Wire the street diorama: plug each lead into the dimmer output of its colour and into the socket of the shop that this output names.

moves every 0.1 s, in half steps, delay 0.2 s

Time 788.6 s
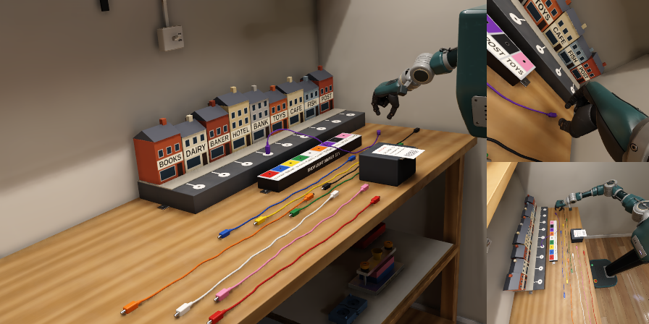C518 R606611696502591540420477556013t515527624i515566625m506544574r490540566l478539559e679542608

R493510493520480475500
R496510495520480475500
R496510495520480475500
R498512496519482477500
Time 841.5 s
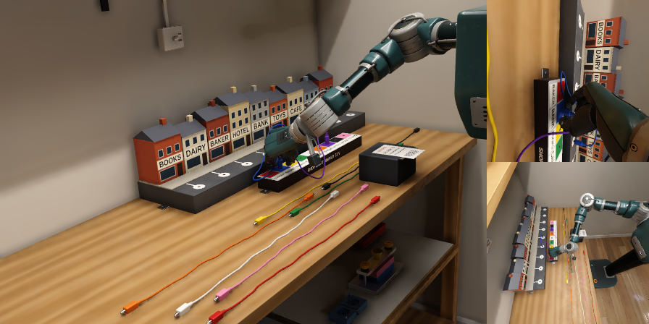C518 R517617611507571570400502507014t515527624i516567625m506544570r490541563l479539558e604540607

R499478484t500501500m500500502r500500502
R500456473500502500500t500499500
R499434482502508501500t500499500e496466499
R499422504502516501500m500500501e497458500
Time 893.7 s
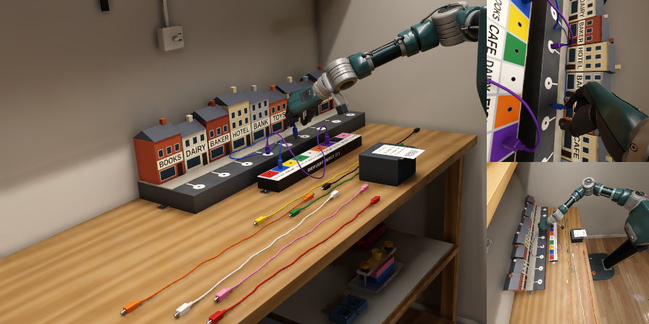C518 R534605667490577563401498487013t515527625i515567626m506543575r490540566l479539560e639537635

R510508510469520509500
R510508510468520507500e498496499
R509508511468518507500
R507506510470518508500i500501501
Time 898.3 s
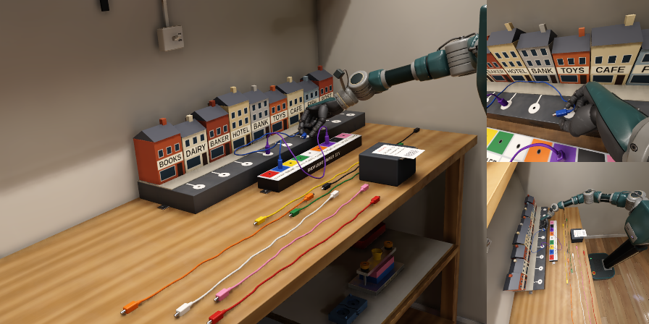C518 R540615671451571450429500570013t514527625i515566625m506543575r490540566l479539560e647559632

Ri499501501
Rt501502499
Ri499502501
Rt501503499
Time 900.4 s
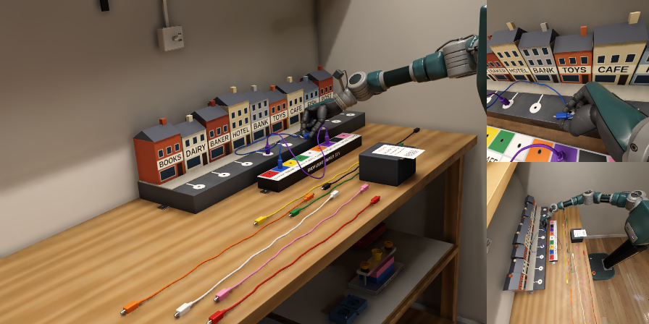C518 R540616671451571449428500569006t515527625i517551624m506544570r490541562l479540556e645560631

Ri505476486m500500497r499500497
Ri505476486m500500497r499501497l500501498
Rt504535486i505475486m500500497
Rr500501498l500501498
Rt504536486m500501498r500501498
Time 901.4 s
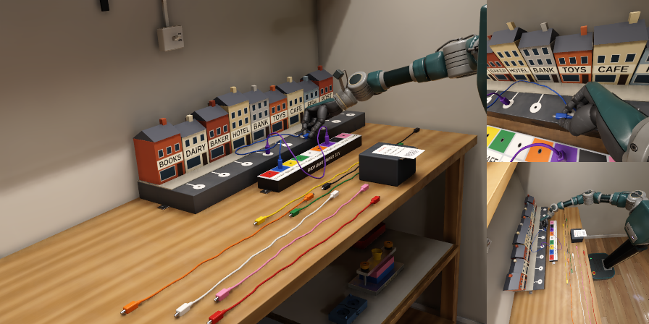C518 R540616671451571449428500569004t515528625i517549624m506545563r490543556l478542551e645560631

R497462488529488494500t504527490i504479489m500500499l500500499
R493466485533486492500t503518495i502487495r500501499
R490470480533484492500t503517495e496460509
R486472478534484490500e495460506
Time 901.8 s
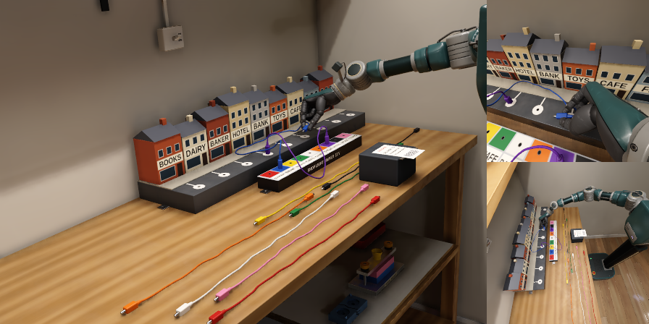C518 R539608670457580458423492564003t514529625i517550625m506545563r490543556l478542551e648554634

R488472476536484491500i503485493e495462506
R486476475535484493500
R484478474535484493500
R481482469533486492500
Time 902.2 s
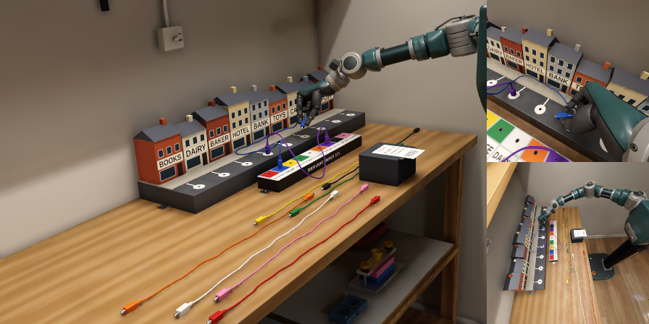C518 R537603667466591475416483551003t514530625i517551625m506545562r490544555l478542550e648546635

R481482469534486490500
R481486469534484490500
R481488469535484493500e477468498
R481494469535484493500e475472497
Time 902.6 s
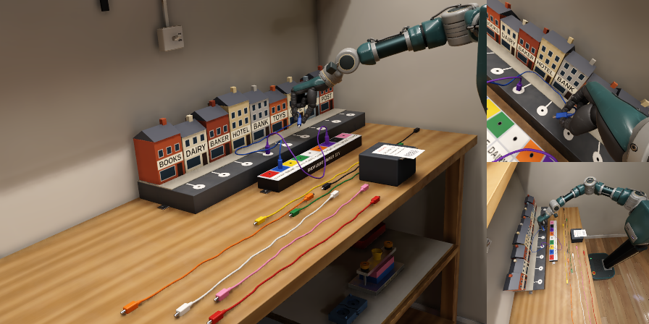C518 R533600663474596495410478537003t514530625i519551625m506545562r490544555l478542550e646538636

R482496470534486490500e476480495
R481498469534486490500e475488494
R482502470536484491500t504516496i501484493
R483506473535484493500
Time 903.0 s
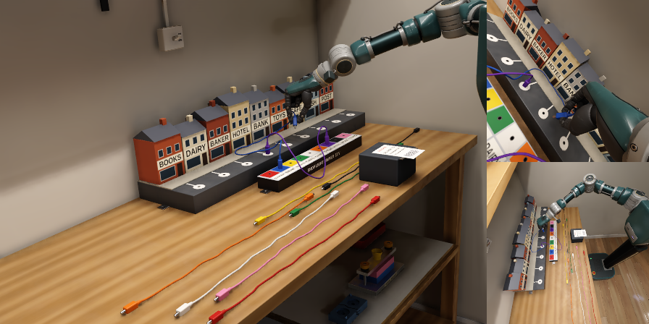C518 R529598658480597516405476521003t514530625i519551625m506545562r490544555l478542550e641532635

R485508477535484493500
R485512477533484492500
R485514479536484491500
R489518482535486493500
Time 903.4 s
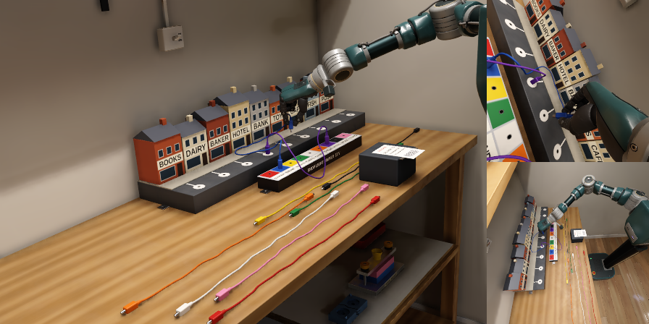C518 R526600654482591538402479504004t516529625i518551625m506545562r490544555l478542550e637532634

R490520483535486493500
R493524490533486492500
R495524494530486492500e480516493
R498522496524488495500e482512494
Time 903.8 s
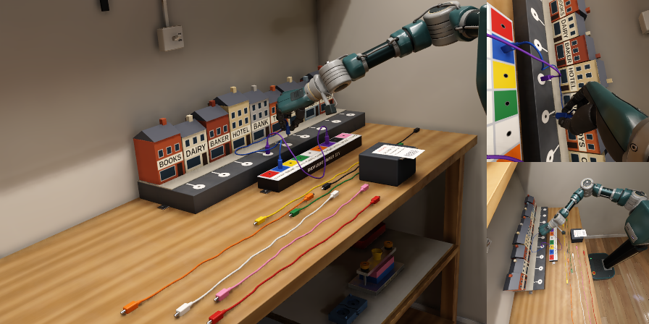C518 R523603652482580557402485490004t516529625i518551625m506545562r490544555l478542550e633536633

R498514496517492497500
hold
R501502496503500500500
hold
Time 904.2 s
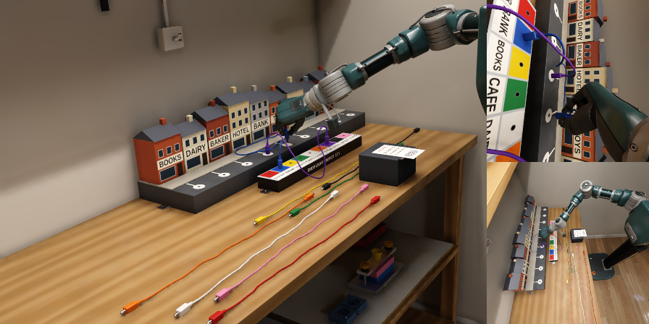C518 R522607652481571567402492481004t516529625i518551625m506545562r490544555l478542550e630538632

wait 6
R501500498
hold
hold
R501498498
hold
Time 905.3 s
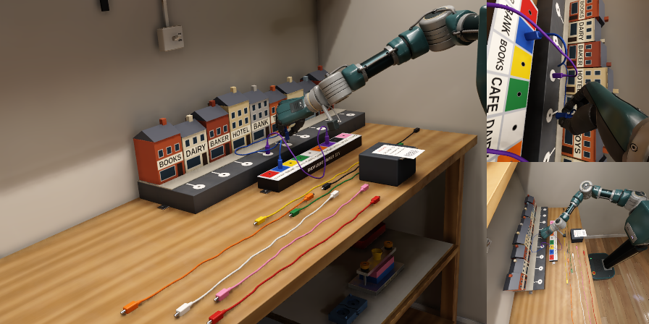C518 R522607652481571568402492481004t516529625i518551625m506545562r490544555l478542550e630539632

hold
R502500501496500502500
R501500506492500504500
R502506504
R503512500496500502500
R504514498
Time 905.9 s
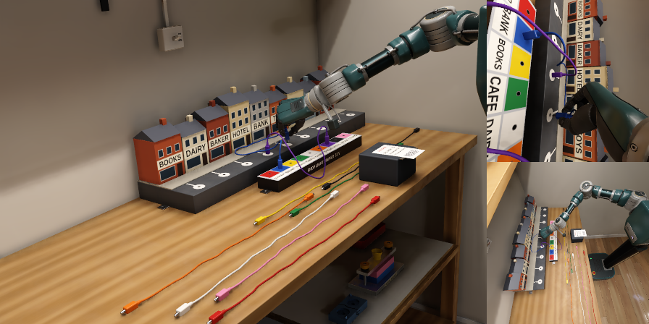C518 R522608653480573566402490481004t516529625i518551625m506545562r490544555l478542550e631539632

R504510501
R504508501t502518495i502483492
Rt503521493i503480490
Rt504524492i504477488
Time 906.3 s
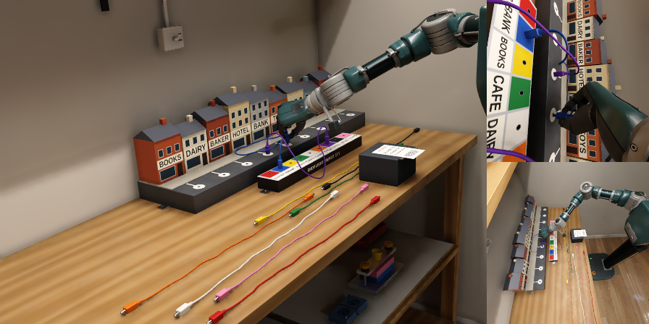C518 R523610653479574564402488481004t516529625i518551625m506545562r490544555l478542550e632541632

Rt503527491i505475487
Rt504530489i506472485
Rt504533487i507470482
hold
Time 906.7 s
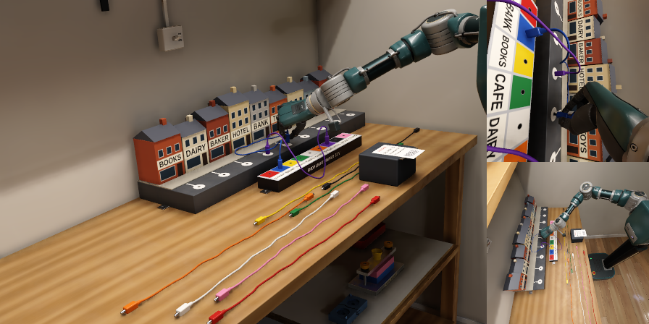C518 R523610654479574564402488481003t516530625i517550625m506545562r490544555l478542550e632541632

hold
R502504497506500485500t504537484i507467479
R504506498513500472500t505538483i508467478
R504506498511500478500t504538483
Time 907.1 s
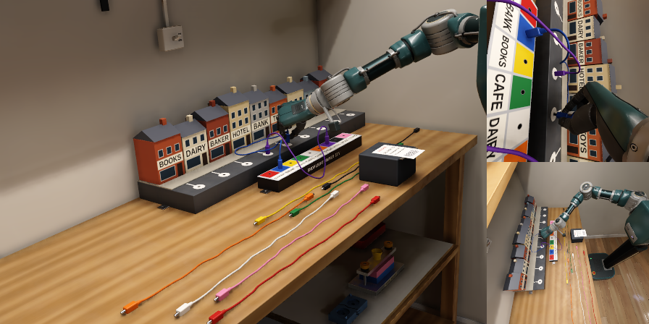C518 R523610654479574565402489481003t516529625i517550625m506545562r490544555l478542550e632541632

R506508499504500491500
R509510501
R510514503
R509514501
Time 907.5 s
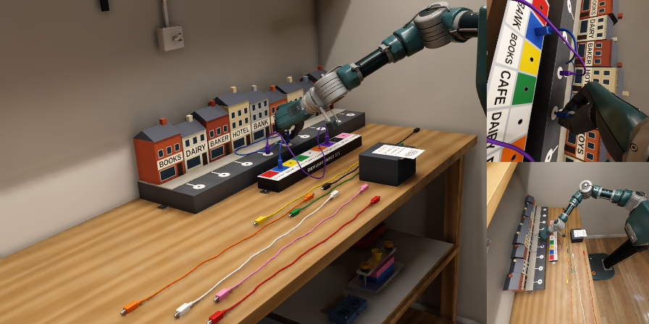C518 R523610653487572569402501481003t517530625i517550625m506545562r490544555l478542550e626536631

hold
R506514502
hold
hold
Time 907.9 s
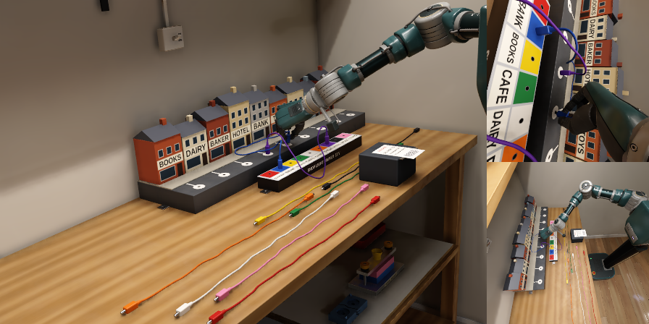C518 R523611653487572569402501480003t517530625i517550625m506545562r490544555l478542550e626537631

R504510501t502538483i508466478
R501506498t502539482i508466477
hold
R503508500501500498500
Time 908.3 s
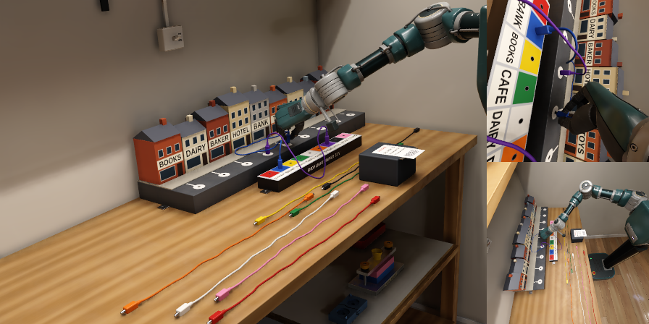C518 R523611653487572569402501481003t517529625i517550625m506545562r490544555l478542550e626537631

R504512501
R507516500
R509520501
R509520501
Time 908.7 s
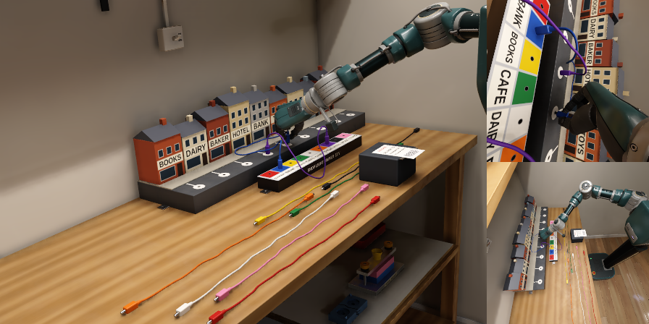C518 R523611653487571569402502480003t516529625i517549625m506545562r490544555l478542550e626537630

R508516503
hold
R508512503501502498500
hold
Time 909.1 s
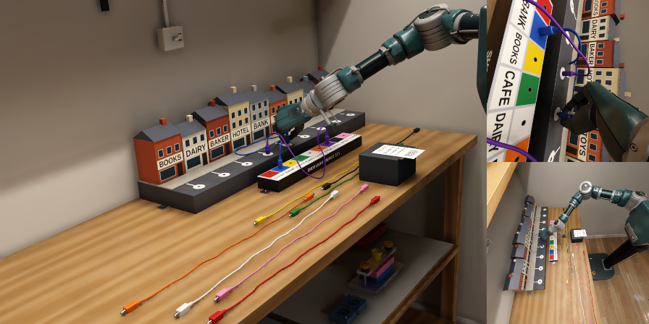C518 R523612653487571569402501480002t512530625i517550625m506545562r490544555l478542550e626538630

hold
R506508502
R504504501
R503502500t509537483i508465476
R501498498
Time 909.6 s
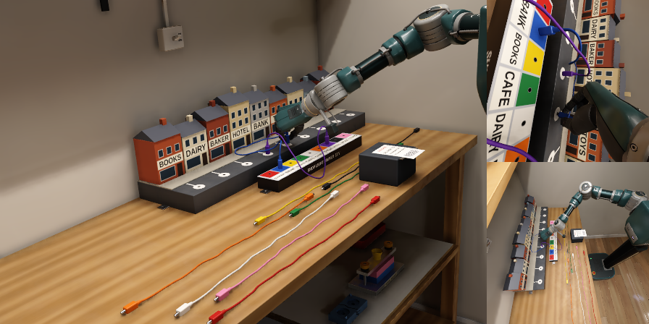C518 R523612653487571569402502480002t512530625i517550625m506545562r490544555l478542550e626538630

hold
Rt506530489i506472484
Rt502511498i502490496
Rt499500500i500501500
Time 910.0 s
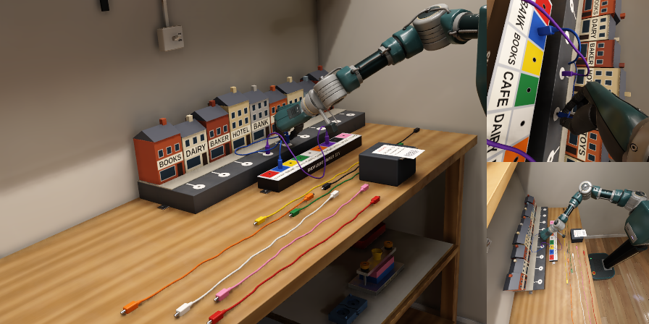C518 R522612653488571569402502481003t513530625i517550625m506545562r490544555l478542550e626538630

Rt500499500i500501500
Rt499499499i499501499
Rt500498499i500501499
Rt500496499i499507499m500500502r500499501l500499501
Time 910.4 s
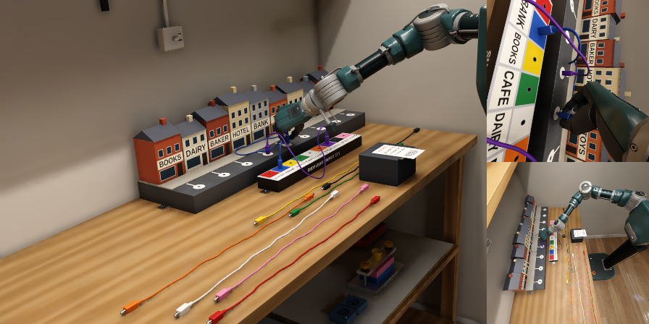C518 R523612653488571569402502481006t513528625i517553625m506545562r490544555l478542550e626538630

Rt502493500i499516500m500497504r500496503l501497503
Rt502496500i498516500m500500505r500499505l501499504
Rt502500500i499509501m500498505r500497505l501499506
Rt501503500m500500506r500499506l501499505
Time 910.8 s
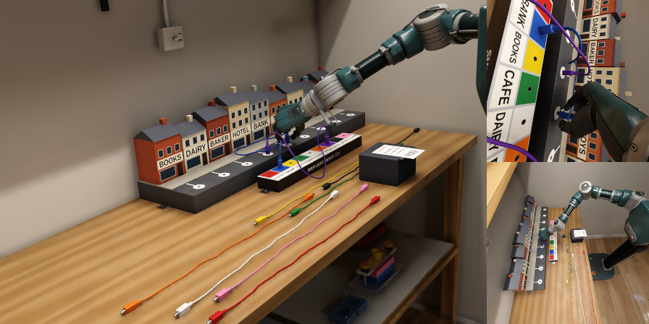C518 R523612653488571569402502481016t513523624i516563625m506543565r490541557l478540552e626538630

R502498497m500500505l500500503
R507496497498500499500t501504500i500498500m500501505r500501504l500500503
R506496499491500499500t501505499i501496499
R503496502481500496500t502516496i502485496m500501500r500501500l501500500
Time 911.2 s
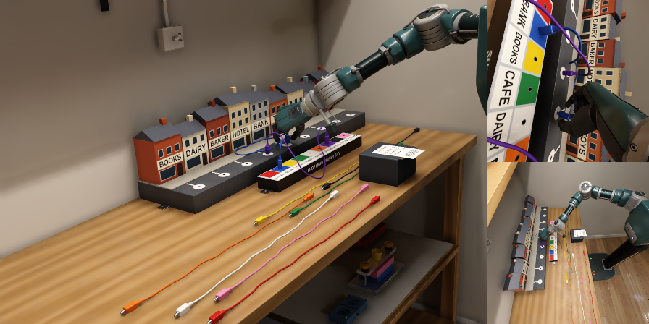C518 R523612653488571569402502481016t515525624i515569625m506543572r490540564l478539558e626538630

R502496504473502493500t500503499i500497499m500500501r500500501l501500500
R501492506466502493500t501514496i501488496m500500499r500500499l501500498
R498490506463502493500t499492502i499507502m500500501r500500501l500499501
R498488506463502493500e499514502
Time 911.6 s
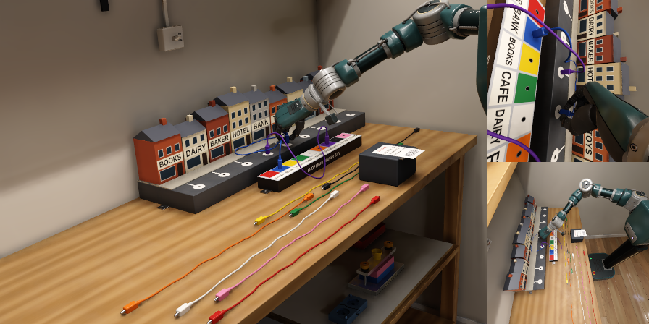C518 R524612654491581558402503481004t516534623i516561623m506544574r490540565l479540559e625534630

R498490503463502493500t499490502i499508503r500500501l500500501e508546503
R504498505463500493500t499496501i499503501e502554501
R500494503469498495500t500499500i499500500
R500496497476498495500t500501500
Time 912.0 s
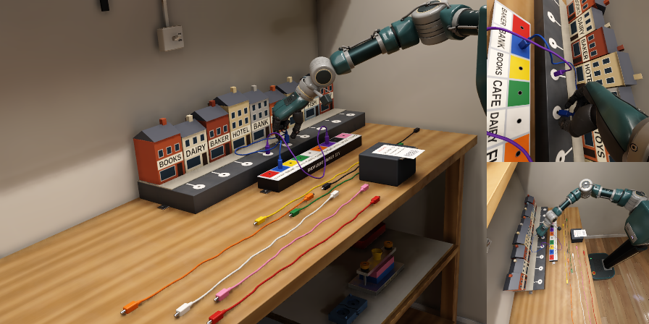C518 R523610655496594534402503482014t515527624i515567626m506544574r490540566l479539560e625534630

R500496497487500498500i500499500
hold
hold
R502498497500500500500m499499501
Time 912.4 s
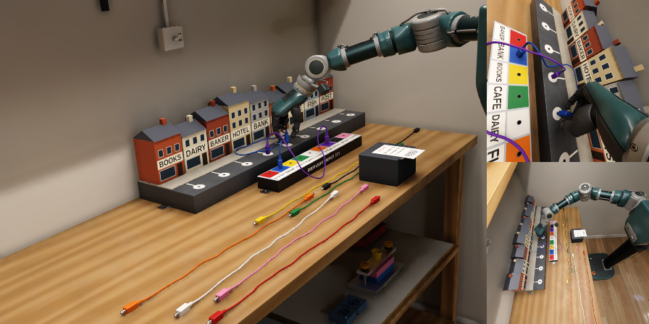C518 R523610655498598520402502481013t515527624i515567626m506544574r490540566l479539559e623539629

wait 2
R501500498500488500500
R500500500500480500500t500503500i500496500
R500500500500484500500t500505500i500494500
Rt500505500i500494500m501501500
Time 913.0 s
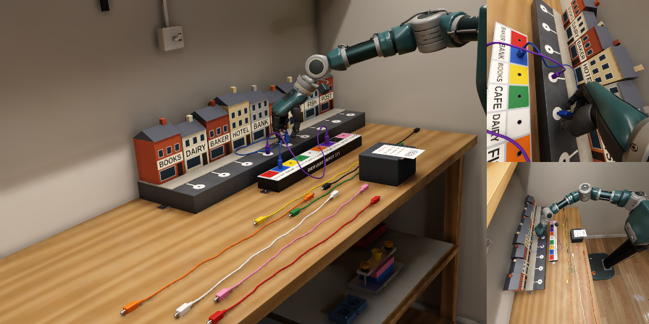C518 R524610655498598520403502478013t515527624i515566626m506543575r490540566l479539559e623540629

Rt500505500i501494500
R502498497t500505500i501494500
Rt500505500i501494500
Rt500507498i501491497m500500499
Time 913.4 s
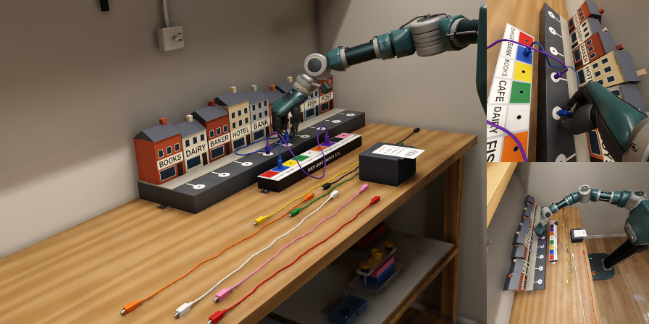C518 R523610655496598519404502471004t515532625i516560626m506544574r490540566l479539559e623542629

Rt502524491i504475489m500500497r500500498l500500498
Rt505538481i508462478r500500497
Rt506541477i509459474m500500497l501500497
Rm500500497r500500497
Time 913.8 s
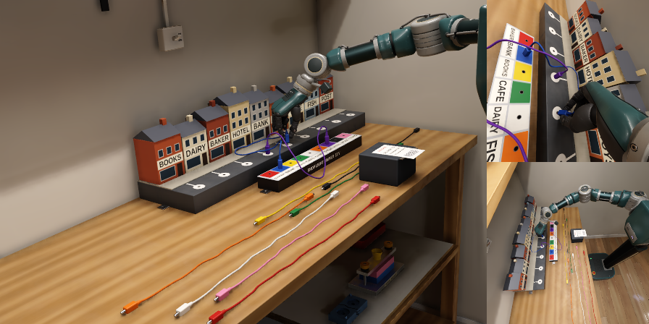C518 R524610655496598520404502471000t515535625i516557626m507544573r490540566l479539559e623542629

Rm500500497r500500497l501501498
Rm500500497r500500497l500500498
Rm500500497r500500497l500500498
hold
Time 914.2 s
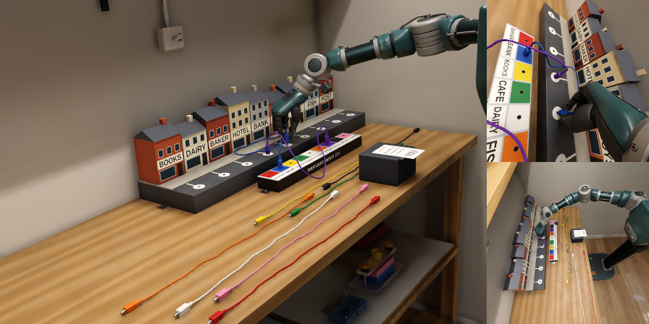C518 R524610655496598519404502471000t515537624i516557626m507544569r490540562l479540556e623542629

Rm500500497r500501497l500501498
hold
R502502497m500500497l500501498
R504504498r499501498
R504506498
Rm500501499l500501499
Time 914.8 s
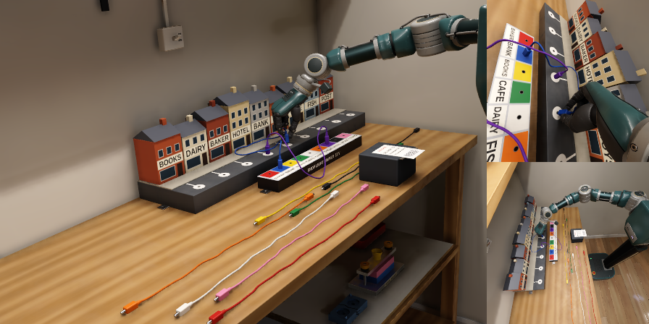C518 R524611655496598519404502471000t515537624i516557626m507544565r490541558l479541552e623542629

hold
hold
R504506495507500500500t507544472i511453466r500501500
R505506494510500503500t508546470i512451464
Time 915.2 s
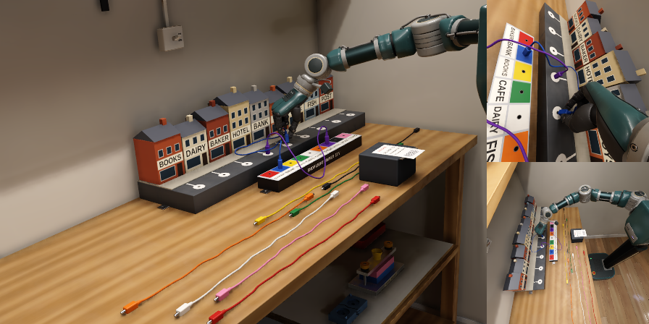C518 R524611655496598520404502471000t515538624i516557626m507545563r490542556l478542551e623542629

R506508492
R506512495503500500500t508541473i513447461
R505514496t508540473i513446463
R506516495
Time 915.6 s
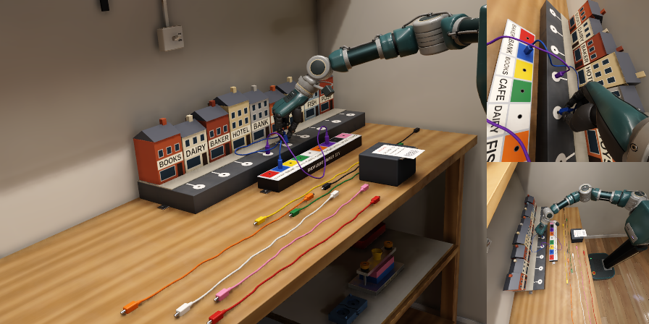C518 R524611655494597524404501471000t515543622i515562627m507545563r490543556l478542551e625541630

hold
R505516496
hold
R505516496
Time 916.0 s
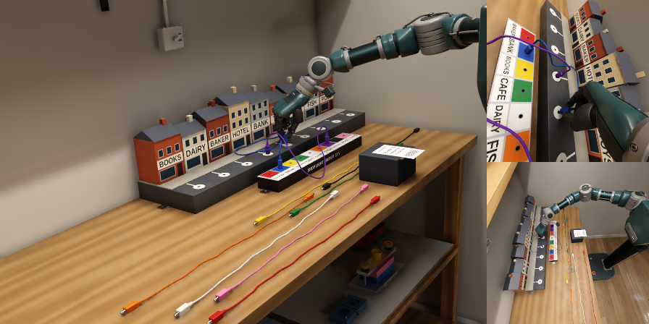C518 R524611655494597524404501471000t514545622i515564627m507546564r490543556l478542551e625542630

Rt508537474i513445464
R510512497502500501500t507535477i512447467
R514510498502500504500t507534478i512448468
R514508498t507533479i512449469
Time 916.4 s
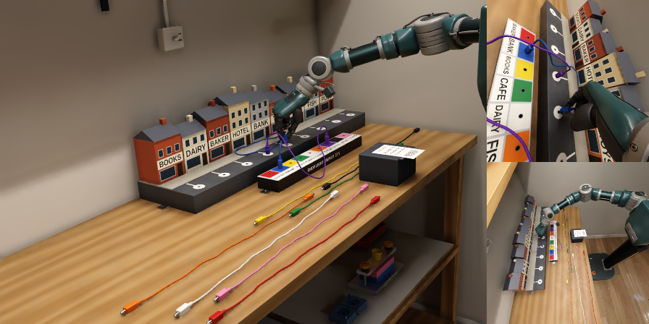C518 R524611655494597525404501471000t514545621i515564627m507546564r490543556l478542551e625542630

Rt506532480i511449471
R508512499501500498500i511450471
R510516497
R510522497e497506498
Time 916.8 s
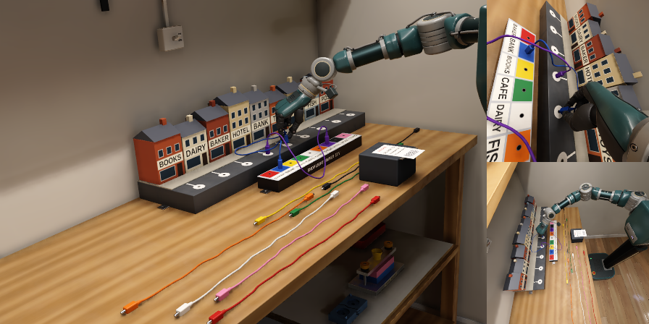C518 R525611655491596525404498471000t515545622i515564627m507546564r490543556l478542551e628541631

R510524497t506531481i511450472
R510524497
R510522497
Rt506530482i511450472
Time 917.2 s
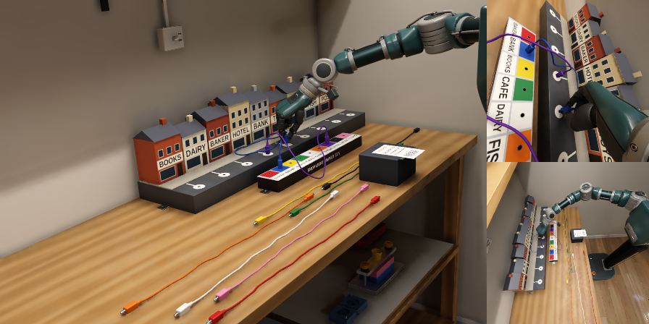C518 R525611655490596526404497471000t514545621i515564627m507546564r490543556l478542551e628541631

hold
hold
R510516497
R508512499
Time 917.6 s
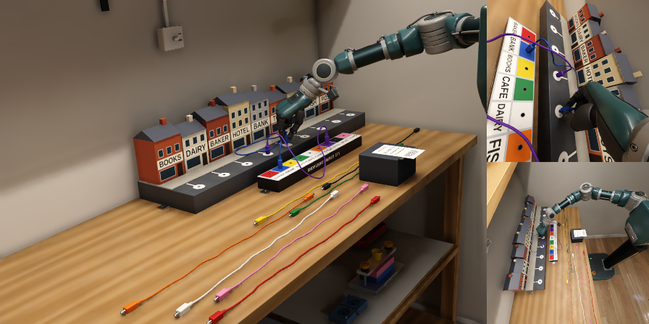C518 R525612655490596526404497471000t514545621i515565627m507546564r490543556l478542551e628541631

R508514499
R510518497
R511522495
R512526497
